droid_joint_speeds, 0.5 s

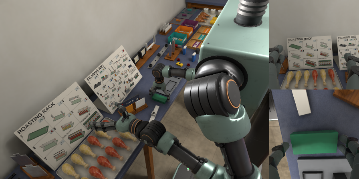R joints 6 1 75 1 -81 1, 440 -244 28, 0 0 -100, 100 -3 0, 109, tips 0 -64 146, 12 62 147, -12 62 147. L joints -36 10 139 0 -23 92, 453 238 383, 98 -7 -18, -10 -99 -11, 126, tips 0 75 145, 12 -74 147, -12 -74 147. Torso joints 930. Base. Camera 38 572 1000, 43 -58 -69, -86 -50 -11

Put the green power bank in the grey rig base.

[0.01, 0.00, -0.04, 0.00, 0.03, 0.00, 0.33, 0.000, 0.022, 0.004, 0.000, -0.015, 0.004, 0.000, -0.015, 0.004, 0.00, 0.00, 0.00, 0.00, 0.00, 0.00, 0.00, 0.000, 0.000, 0.000, 0.000, 0.000, 0.000, 0.000, 0.000, 0.000, 0.000, 0.000, 0.000, 0.000]
